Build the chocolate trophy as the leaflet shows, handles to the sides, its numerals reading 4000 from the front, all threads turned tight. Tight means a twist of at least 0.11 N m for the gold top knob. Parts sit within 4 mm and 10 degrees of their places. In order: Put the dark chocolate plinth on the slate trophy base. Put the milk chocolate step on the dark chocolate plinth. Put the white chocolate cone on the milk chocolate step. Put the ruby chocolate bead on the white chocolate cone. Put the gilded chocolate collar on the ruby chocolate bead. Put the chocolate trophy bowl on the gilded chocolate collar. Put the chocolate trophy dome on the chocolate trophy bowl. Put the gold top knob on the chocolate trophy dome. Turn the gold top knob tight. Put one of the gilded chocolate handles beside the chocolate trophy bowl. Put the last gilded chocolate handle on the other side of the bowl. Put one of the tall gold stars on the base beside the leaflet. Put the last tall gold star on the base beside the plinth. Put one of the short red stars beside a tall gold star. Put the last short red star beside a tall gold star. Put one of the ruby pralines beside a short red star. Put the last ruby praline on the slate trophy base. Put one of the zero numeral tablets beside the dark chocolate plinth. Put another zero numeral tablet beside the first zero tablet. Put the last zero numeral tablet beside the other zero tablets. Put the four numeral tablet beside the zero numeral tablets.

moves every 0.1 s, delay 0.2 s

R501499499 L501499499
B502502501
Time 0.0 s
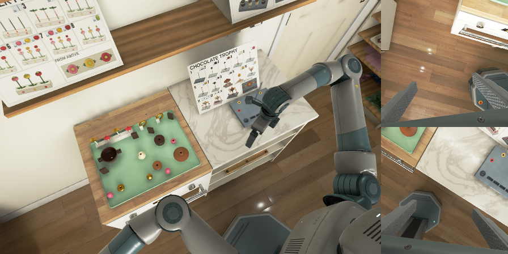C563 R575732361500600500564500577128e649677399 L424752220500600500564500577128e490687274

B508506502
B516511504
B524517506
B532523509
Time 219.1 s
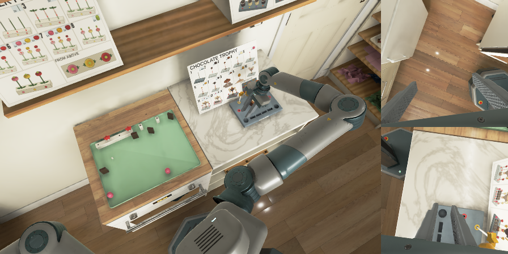C563 R571769408478597488456502590030e636675353 L340752195500600500553500585128e398687256

R433500486e476516536
R433500487499500502500e475520537
R434500487499500502500e472523538
R434500487e469529539
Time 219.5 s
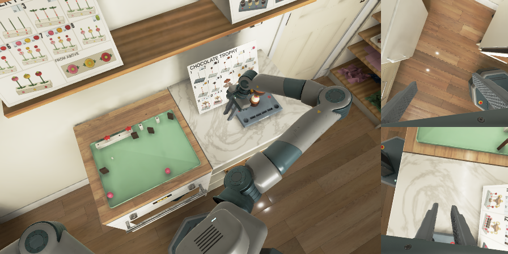C563 R548770404477596487456501590030e629678365 L340752195500600500553500585128e398687256

R434500487500500502500
R434500487500500502500
R433500488500500503500
R433500488
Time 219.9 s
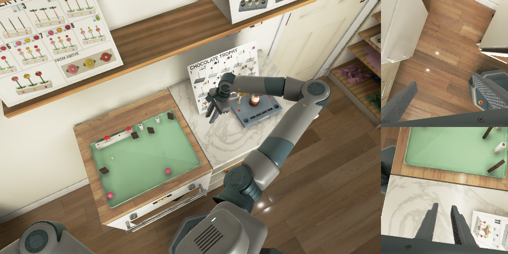C563 R524770400475596486456501590030e618687379 L340752195500600500553500585128e398687256

R434499488500500502500
R434499488500500502500
R434499488
R433500488500500502500
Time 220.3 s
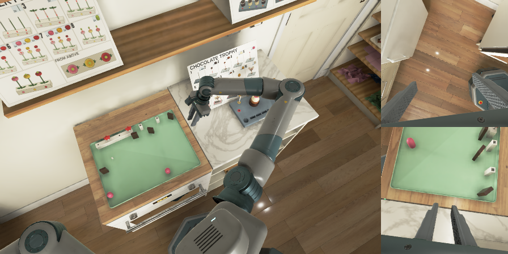C563 R500771397473595486456501590030e602702392 L340752195500600500553500585128e398687256

R433499488e432537519
R433499488500500502500
R434499488
R434499488500500502500
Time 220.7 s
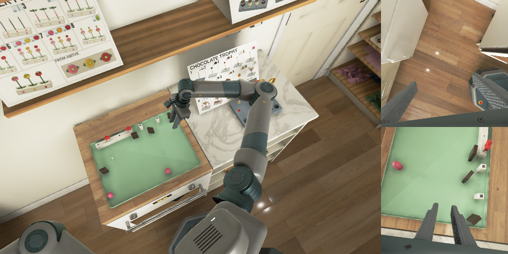C563 R477771393472595485456501590030e580717401 L340752195500600500553500585128e398687257

R434499488
R434499488500500502500
R434500488
R434499489500500502500
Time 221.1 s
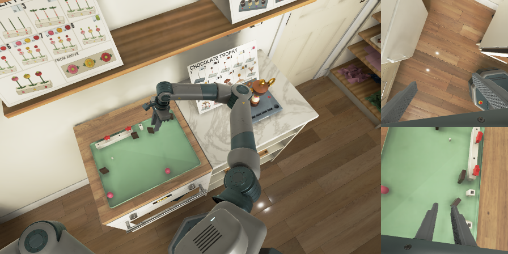C563 R453771390470594485455501590030e556726404 L340752195500600500553500585128e398687257

R434499489
R434499488
R434499488
R435500489
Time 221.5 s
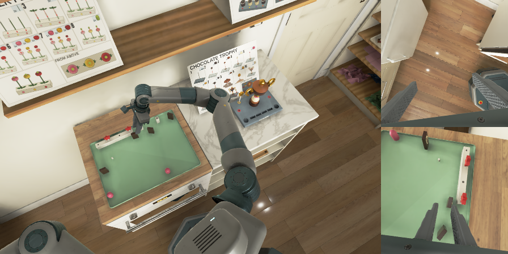C563 R429771387469594484455501589030e532730402 L340752195500600500553500585128e398687257

R438499490
R442499491
R452500492
R463499494
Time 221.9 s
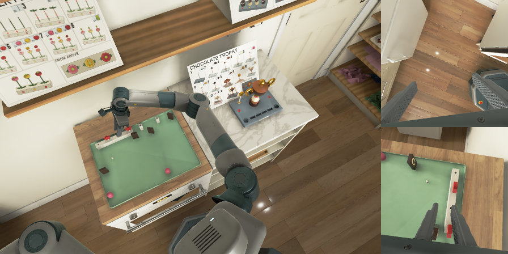C563 R405772383469594483455501589030e509730395 L340752195500600500553500585128e398687257

R479499497
hold
hold
hold
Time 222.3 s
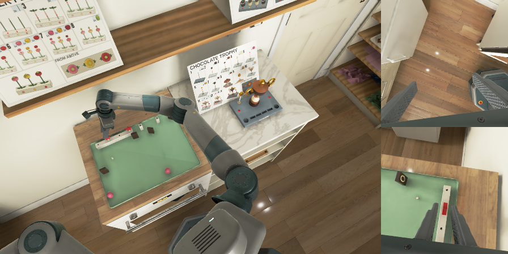C563 R391772381469594484455501589030e495728389 L340752195500600500553500585128e398687257

hold
hold
hold
R501500499
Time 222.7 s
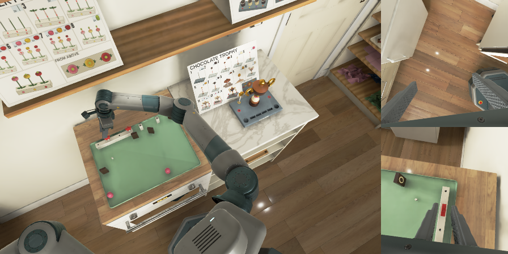C563 R390772381468594484455500589030e495728389 L340752195500600500553500585128e398687257

R501500500
hold
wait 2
R502508499
R502516499500500501500
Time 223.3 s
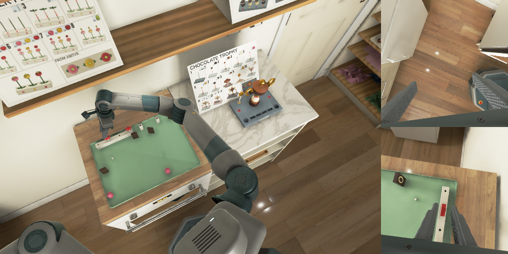C563 R390772382468594484455500589030e495728389 L340752195500600500553500585128e398687257

R502525499
R502526500
R502525500
R501519500
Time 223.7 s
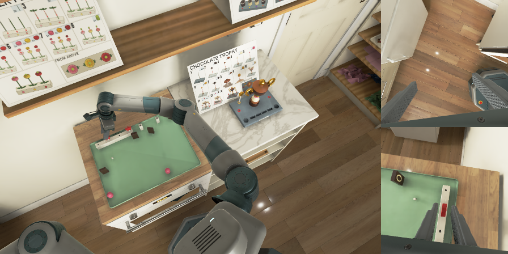C563 R390777382468593484455500589030e496731389 L340752195500600500553500585128e398687257

R501511499
hold
R501500499
R501499499500500500493
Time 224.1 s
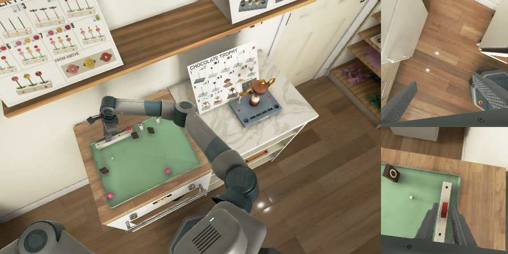C563 R391785382468593484455500589030e497735388 L340752195500600500553500585128e398687257

hold
R501499499500500500493
hold
R501499499500500500494
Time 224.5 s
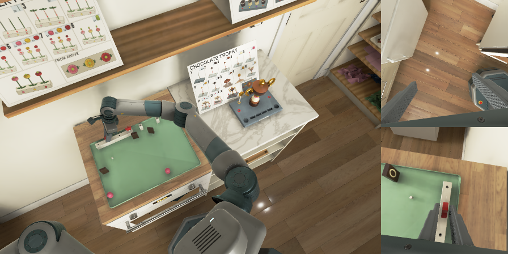C563 R391785382468593484455500589023e497735388 L340752195500600500553500585128e398687257

hold
R501499500500500500496
hold
R501499499500500500496
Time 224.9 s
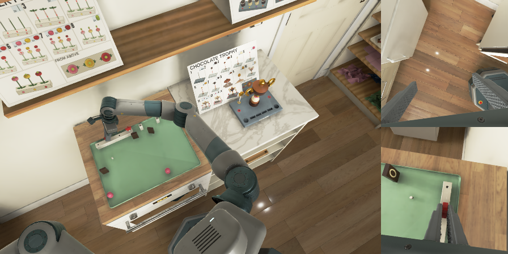C563 R391785382468593484455500589011e497735388 L340752195500600500553500585128e398687257

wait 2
R501491499
R501483499
R501473500
R503468500
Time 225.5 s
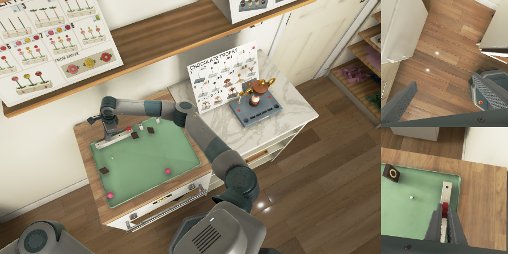C563 R391784382468593484455500589011e497735388 L340752195500600500553500585128e398687257

R513464500
R527463502
R544469503
R556475504
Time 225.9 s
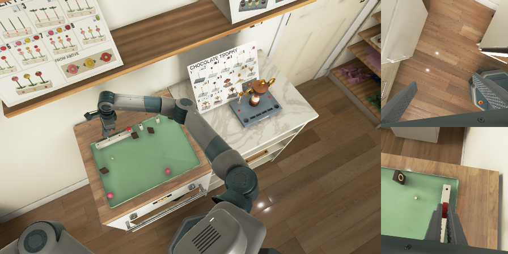C563 R393773382468593484455499589011e497730389 L340752195500600500553500585128e398687257

R564482505e555495524
R567487505
R568491505499500499500
R568493504
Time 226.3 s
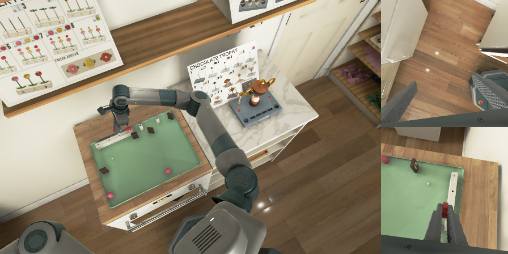C563 R412764383467593485456499590011e513727397 L340752195500600500553500585128e398687257

R568494505
R568495505
R567495505
R568496505
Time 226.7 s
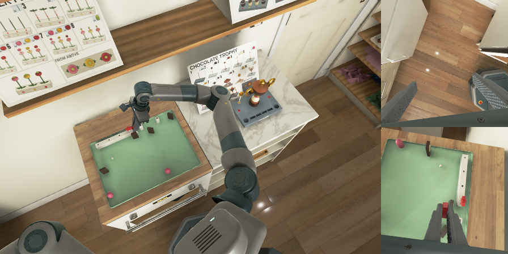C563 R435762385467593485456499590011e535726403 L340752195500600500553500585128e398687256

R568496505499500500500
R568496506
R567496506
R567496507
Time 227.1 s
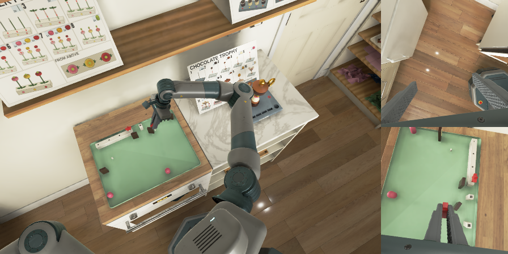C563 R459761387467593485456499590011e560722404 L340752195500600500553500585128e398687257

R567496507
R567497507
R567497508
R566496509
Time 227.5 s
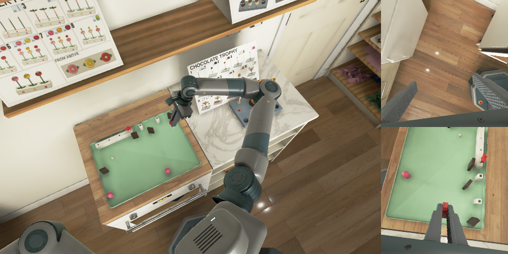C563 R483760390467593484456499590011e586712399 L340752195500600500553500585128e398687256

R566496509e555455463
R566497510e551459460
R566497510
R566498511
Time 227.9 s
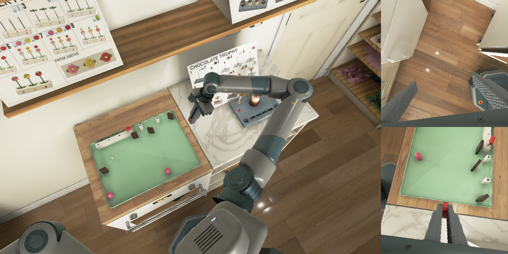C563 R506759393467593484456500590011e609695387 L340752195500600500553500585128e398687256

R566497511
R566498512e533479459
R566498512e529486461
R565498512e527492463
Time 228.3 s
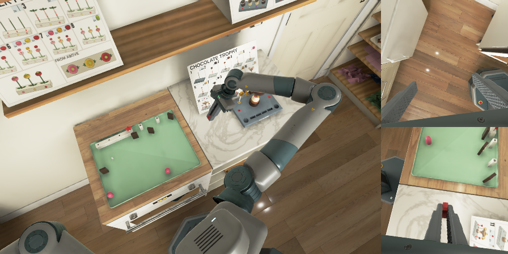C563 R529759397467593484456500590011e625682371 L340752195500600500553500585128e398687256

R565499513
R565499514
R565500515500501500500
R565501516
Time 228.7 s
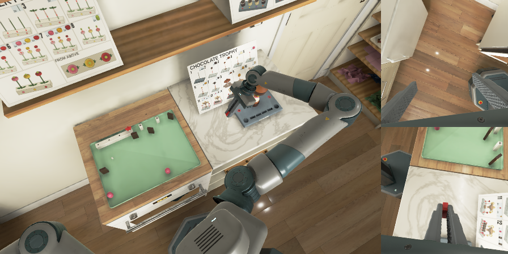C563 R553758401466593484456500590011e635678356 L340752195500600500553500585128e398687256

R565502517e512504481
R564503519e509508488
R563505521e506509494
R562507523e502509501
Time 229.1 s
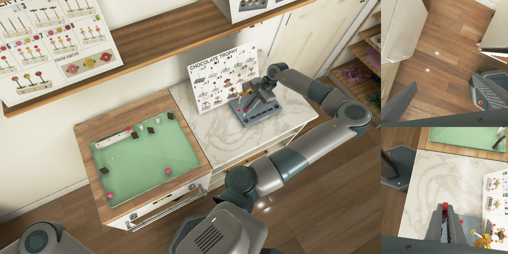C563 R576759407465592484457500590011e641677347 L340752195500600500553500585128e398687256

R560510526e499511507
R557512529e496513513
R553515534e491516523
R549518539e486519531
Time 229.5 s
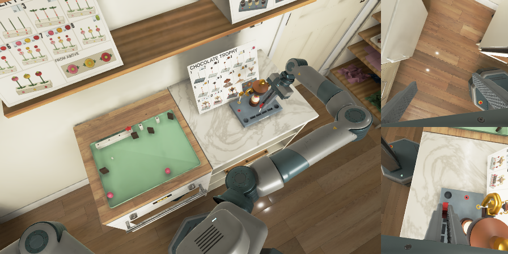C563 R597762416465592484457500590011e643681346 L340752195500600500553500585128e398687256

R544521544e480524539
R538522548
R524521551
R512519551
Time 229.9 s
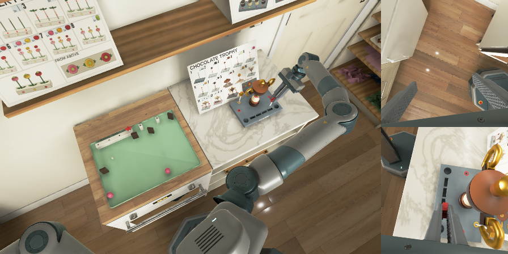C563 R615769429465592483457500590011e639688355 L340752195500600500553500585128e398687256

R501516545
R498512535
R497506521
hold
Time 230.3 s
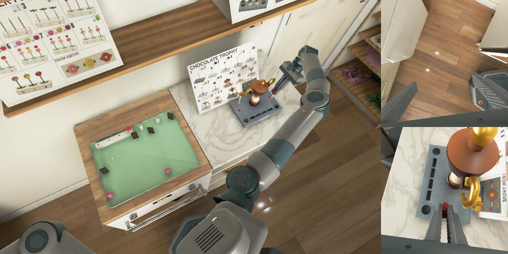C563 R620776447465592484457500590011e625698374 L340752195500600500553500585128e398687256

hold
R500499499
hold
hold
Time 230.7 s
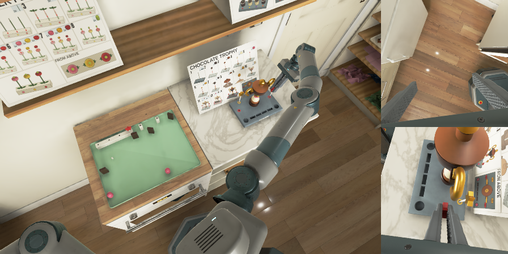C563 R619777450466593484457500590011e619701380 L340752195500600500553500585128e398687256

hold
hold
R499498498
hold
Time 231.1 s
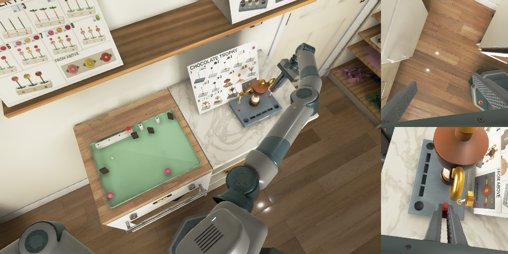C563 R619777451466593484457500590011e618701380 L340752195500600500553500585128e398687256

R499498498
hold
hold
hold
R500501498
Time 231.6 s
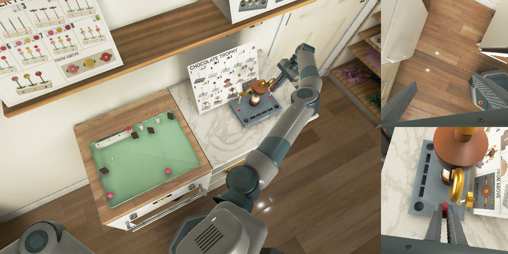C563 R619777451466593484457500590011e619701380 L340752195500600500553500585128e398687256

R501504498
R501506498
R501507498
R500507498
R500506498
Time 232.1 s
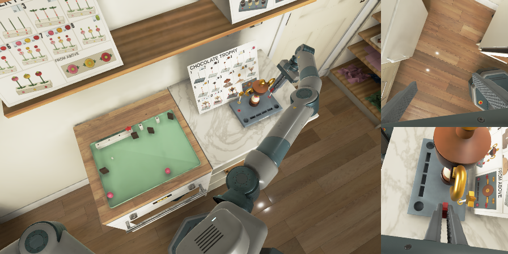C563 R619779450466593484457500590011e619701380 L340752195500600500553500585128e398687256

R499506498
R500506498
R500508498
R500508498
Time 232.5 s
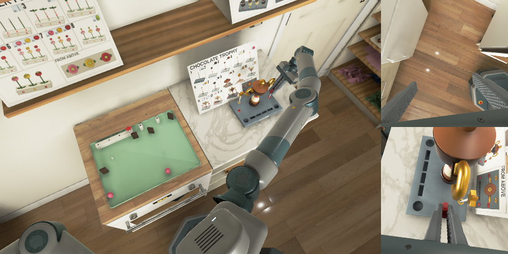C563 R619781450466593484457500590011e618702381 L340752195500600500553500585128e398687256

hold
hold
hold
R500499498500500500510
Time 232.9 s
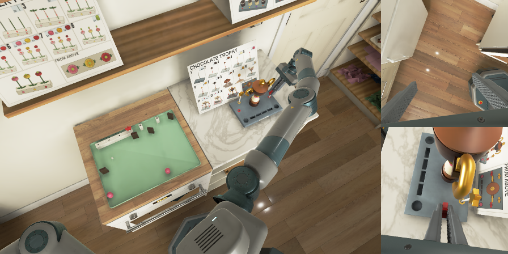C563 R619784450466593484457500590011e618703381 L340752195500600500553500585128e398687256

R500499498500500500509
hold
hold
hold
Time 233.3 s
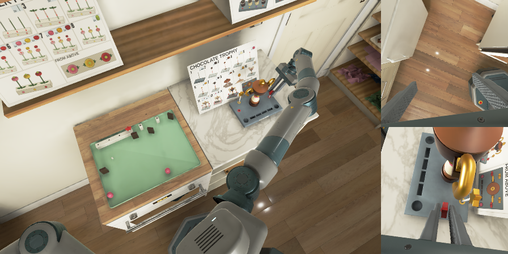C563 R619784450467593484456500590020e618703381 L340752195500600500553500585128e398687256

hold
R500488498
R500476498
R501461497
R501451494
R504446483500499500500e521480478
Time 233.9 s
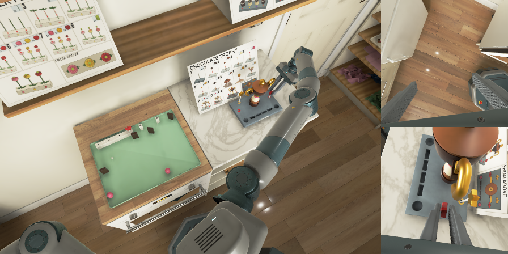C563 R619781450467593484457500590020e618702380 L340752195500600500553500585128e398687256

R505448471501497500500
R499457461503494500500
R489466455504491500510
R478474453505487500500
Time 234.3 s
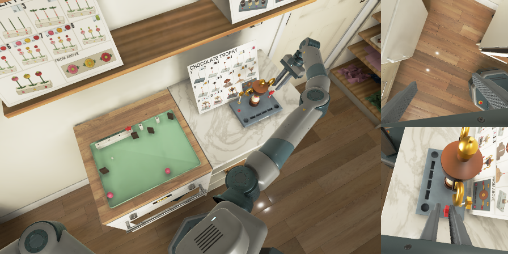C563 R620764446467593484455500589020e626694373 L340752195500600500553500585128e398687256

R471479454507483500500
R468483457508480500500e522488462
R468485460508479500500e518493467
R467488463507479500500e513495474
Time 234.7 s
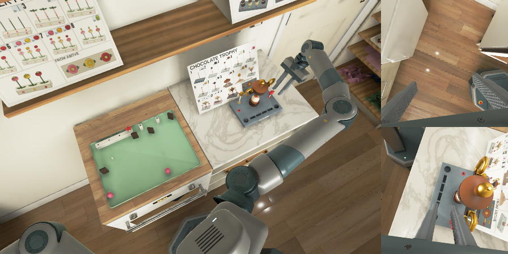C563 R614754431471595486443495582030e638685355 L340752195500600500553500585128e398687256

R465489465507478499500e509495480
R462492468507478499500e506498487
R459493471507478499500
R457495475506478499500
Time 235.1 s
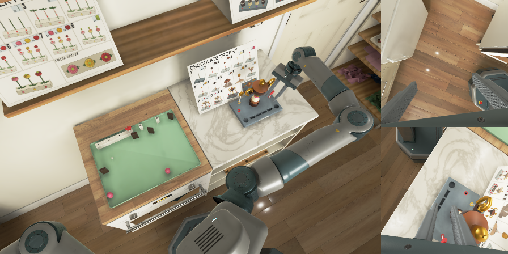C563 R602749418476597489424489564030e643682344 L340752195500600500553500585128e398687256

R456497478506478498500
R455499480506478498500
R454501482505478498500e492504518
R453501484505478498500e489505523
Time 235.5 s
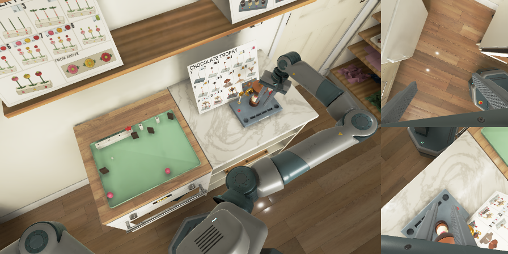C563 R587747410482598492409487540030e644681343 L340752195500600500553500585128e398687256

R453502487505478498500e486507528
R453503488505478497500
R452504490504478497500
R452505491504478497500
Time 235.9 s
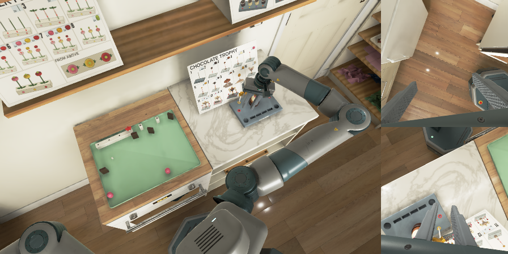C563 R571748405488599494402488513030e641682349 L340752195500600500553500585128e398687256

R452505492504478497500
R453506493504478497500
R452506494503478497500
R452507495503478496500
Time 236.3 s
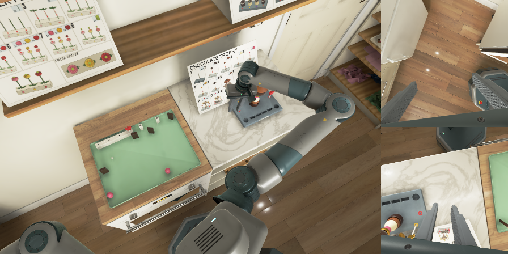C563 R554750402494600497401493486030e632684363 L340752195500600500553500585128e398687256

R452507495503478496500
R452507495503478496500
R453507496502478496500
R452507496502478496500
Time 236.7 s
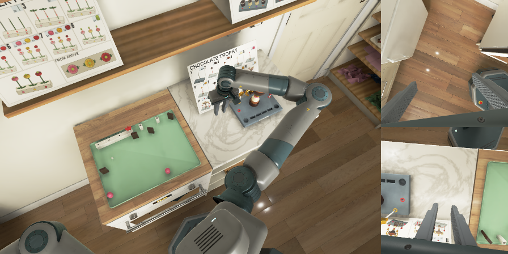C563 R536753401499600499409499459030e619690379 L340752195500600500553500585128e398687256

R452507496502478495500
R452507496502478495500
R452507496501477495500e434532528
R453507495501478495500e434529522
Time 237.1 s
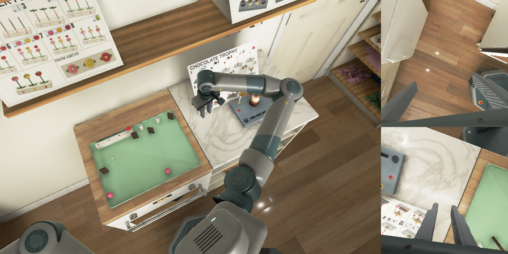C563 R519756400505600502423505436030e600702393 L340752195500600500553500585128e398687256

R453506495501478494500e433524518
R453506495500478494500e434516514
R452507496500478494500e437505511
R452507496500478494500e439498508
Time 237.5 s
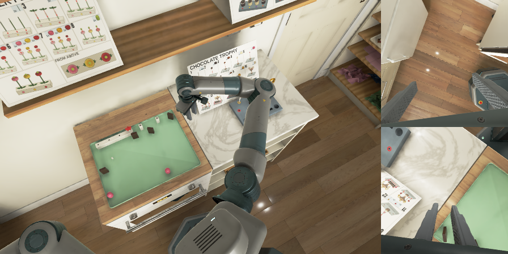C563 R502758400510599505444510418030e578713402 L340752195500600500553500585128e398687257

R452506496500478494500e443493506
R453506495499478494500e443489503
R453506496499478494500e445484501
R453506496499478494500e445480498
